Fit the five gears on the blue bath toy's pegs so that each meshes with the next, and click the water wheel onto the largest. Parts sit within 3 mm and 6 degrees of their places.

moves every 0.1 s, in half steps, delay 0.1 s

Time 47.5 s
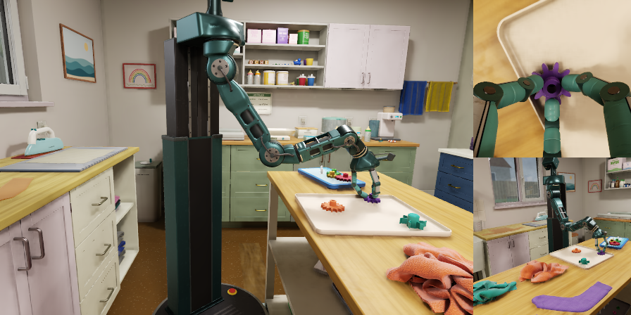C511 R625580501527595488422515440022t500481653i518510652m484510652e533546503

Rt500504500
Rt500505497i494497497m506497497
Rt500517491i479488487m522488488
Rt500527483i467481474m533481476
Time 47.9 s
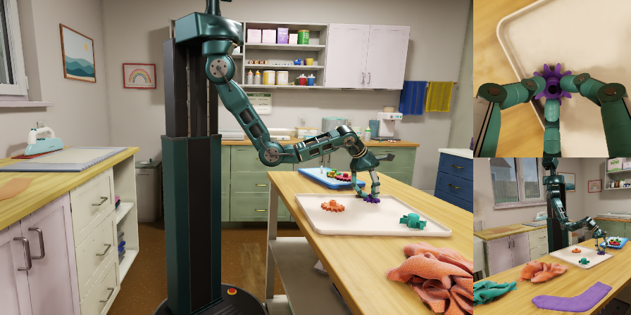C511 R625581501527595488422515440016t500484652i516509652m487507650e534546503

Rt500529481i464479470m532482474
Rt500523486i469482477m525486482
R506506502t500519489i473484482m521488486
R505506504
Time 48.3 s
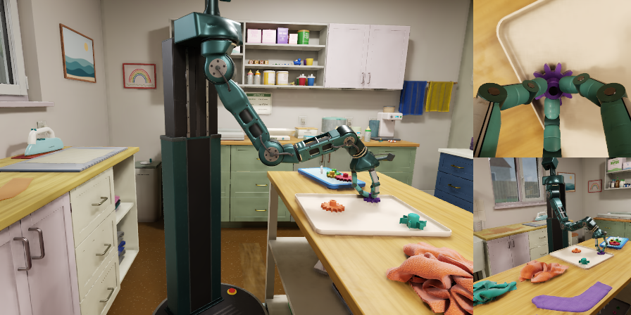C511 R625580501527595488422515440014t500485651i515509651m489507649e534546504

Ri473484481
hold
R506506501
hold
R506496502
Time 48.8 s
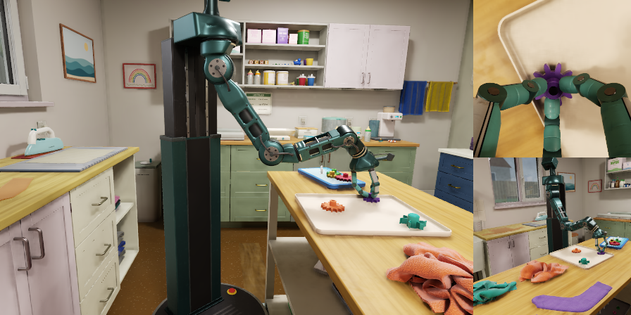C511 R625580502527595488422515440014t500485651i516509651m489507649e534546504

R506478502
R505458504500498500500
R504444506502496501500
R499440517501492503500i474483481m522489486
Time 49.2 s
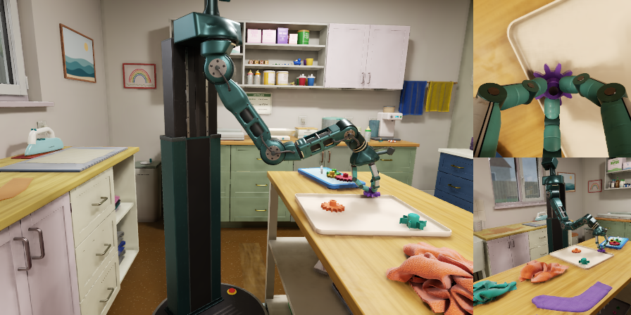C511 R625572503527595489422515439014t500485651i515509651m489507649e537544504

R494446534499488502500i474483481m522489486
R487460560499484502500i474483481m522489486
R479480580501480503500i474483481m522489486
R474494591500474504500i474483481m522489486
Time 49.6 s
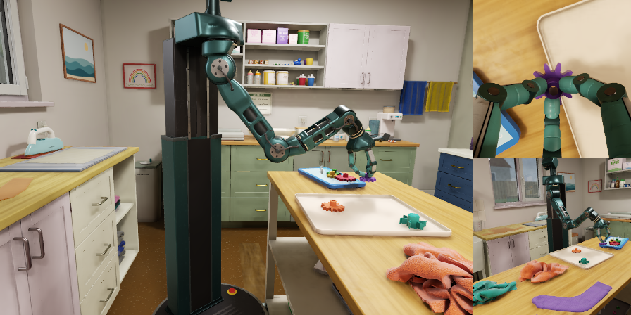C511 R622563515527596492430514430014t500485651i516509651m489507650e538543508

R474500596500470504500t501519490i474483481m522489486
R474500596501470503500t501519490i474483481m522489485
R472500597501468503500t501519490i474482481m522489485
R472500597500468504500t501519489i474483481m522490485
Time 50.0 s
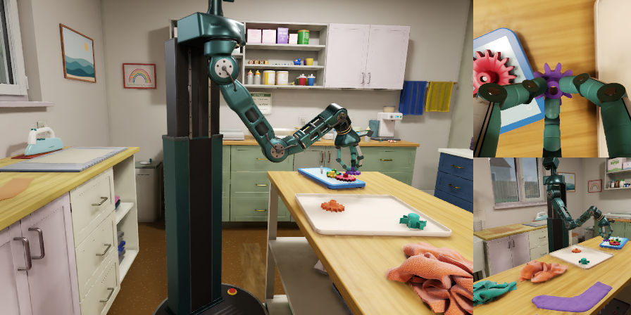C511 R616562538526597498450512414014t500485651i515509651m489507650e536544515

R474502597500468504500t501519490i475483482m521490486
R474502597502468505500t501518490i475483482m521490486
R475502598502470505500t501518490i475483482m521490486
R477504599501472503500t501518490i475483482m521490486
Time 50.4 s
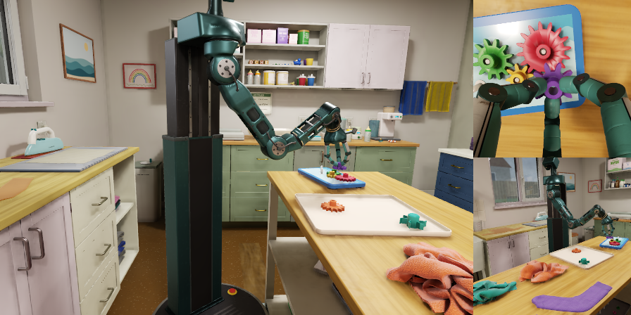C511 R610562557523597504468511406014t500485651i515509651m489507650e537542522

R478504597501476503500t501518490i476483482m521491486
R478508593501480503500t501518490i476482482m521491486
R480516583501486503500t501518490i475482482m521491487
R485522565502490501500t501518490i475482482m521491487
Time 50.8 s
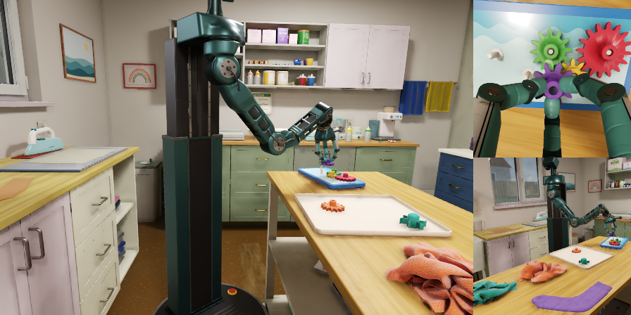C511 R604564579520598507483510402014t500485651i515509651m489507650e537540531

R492522544t501518490i475482482m521491487
R496518524t501518490i475482481m520491487
Rt501518490i475482481m520491487
Rt501518490i475482481m520491487
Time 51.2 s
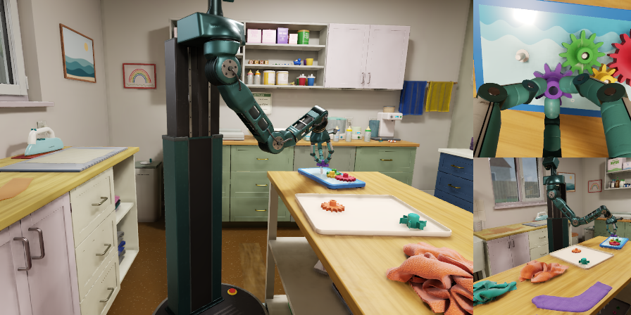C511 R603566584520598508485511402014t500485651i515509651m489507650e536540534

R503502499t501518490i475482481m520491487
Rt501518490i475482481m520491487
Rt501518490i475481481m520491487
Rt501518490i475481481m520491487
R498502499t501518490i475481481m520491487
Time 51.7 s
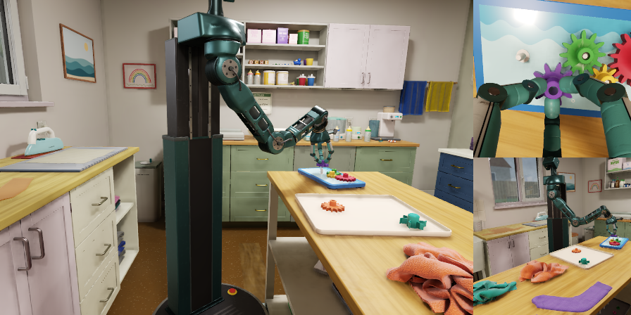C511 R603566584520598508484511402014t500485651i515509651m489507650e536540533

R497500501t501518490i475481480m520491487
Rt501518490i475481480m520492487
Rt501518490i475481480m520492487
Rt501518490i474481480m520491487
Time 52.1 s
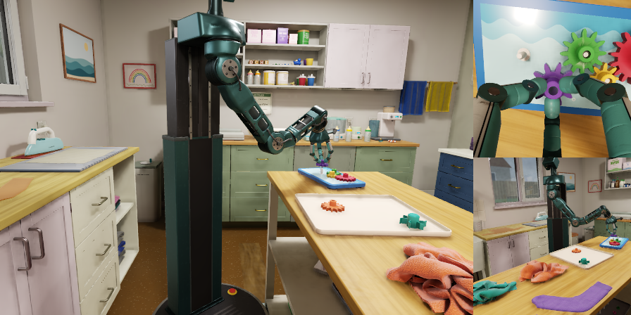C511 R603566584520598508484511402014t500485651i515509651m489507650e536540533

Rt501518490i474481480m520491487
R503506499t501518490i474480480m520491487
R502510496t501518490i474480480m520492487
R502514496503500499500t502518490i474480480m520492487
R503514497t502518490i474480480m520492488
R503516497t502518490i474480480m520492488
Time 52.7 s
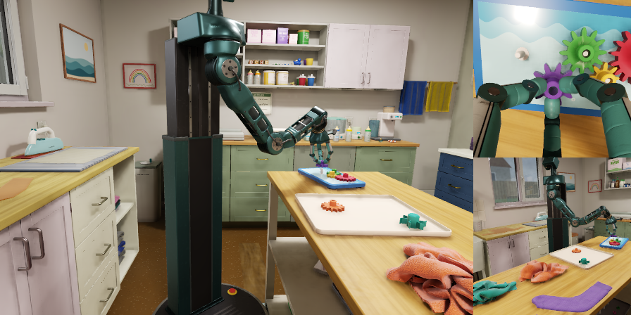C511 R603567583521597509484512402014t500485651i515509651m488507650e535541532

R503516499t502518490i474480480m520492488
R502518501t502518490i474480480m520492488
R502520501t502518490i474480480m520492488
R502522501t502518490i474480479m520492488
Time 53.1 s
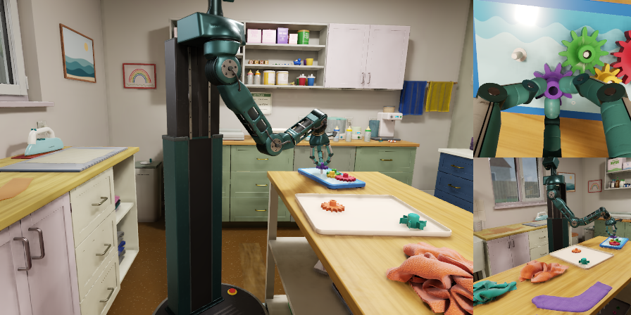C511 R603570583521597509485512402014t500485651i515509651m488507650e534542532

R502522501t502518490i474480479m520492488
R502522501t502518490i474480479m520492488
R502522501t502518490i474480479m520492488
R502518501t502518490i474479479m520492488
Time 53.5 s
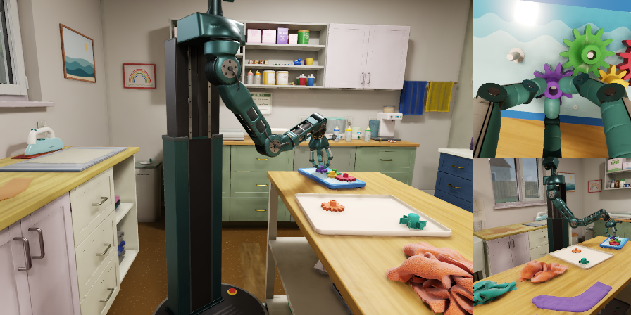C511 R603574583521597509485512402014t500485651i515509651m488507650e533543531

Rt502518490i474479479m520492488
Rt502518490i474479479m520492488
Rt502519489i473479478m520492487
Rt502517491i475482481m518493489
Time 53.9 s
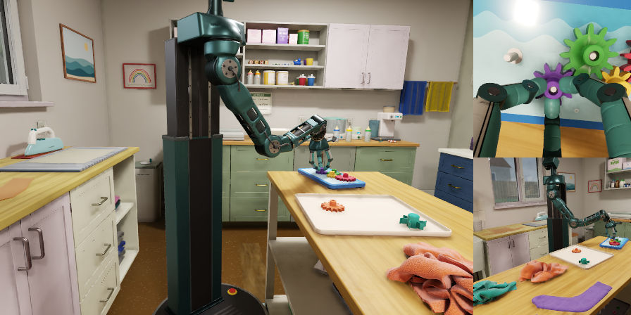C511 R603575583521597509485513402015t500484651i516509651m488507650e532543531

Rt501508496i488491493m508497496
R502502501t500499500i500500501m500500501
Rt500499500i501500500m499500500
R502502501t500498500i501501500m499501500
Ri501501499m498501499
Rt500497499i502501499m497502499
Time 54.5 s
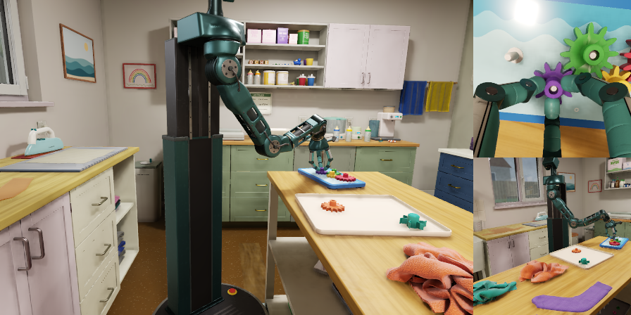C511 R602575583521597509485512402020t500482652i518510652m487508650e532543531

Rt500497500i502501499m497502500
hold
R504504500
R506504501t500498501i500500501m497502502
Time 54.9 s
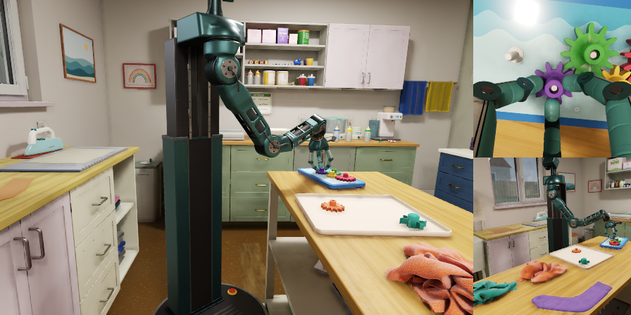C511 R602575583521597509485512402025t500479652i520511651m484509650e533543531

Rt500497501i501500501m496502502
hold
Rm497501501
Rt500499500
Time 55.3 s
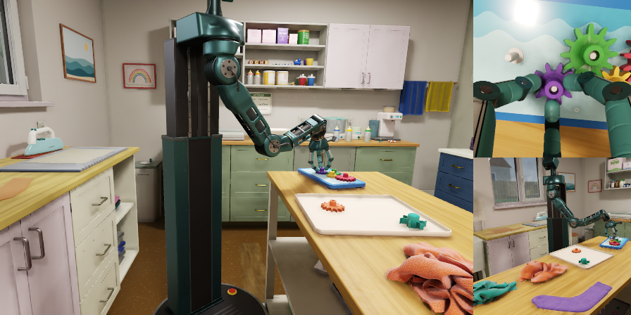C511 R603575583521597509485512402030t500476652i520512652m480511652e533543531

R504498500
R504482500i501501501
R504464495
R502452481500502500500
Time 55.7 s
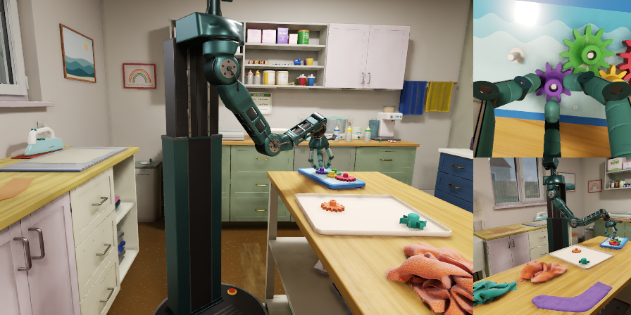C511 R603570583521597509485513402031t500476652i521512652m480512652e534542532

R497454462500506500500
R490474433500512500500
R484494410498518499500
R483504402498524499500
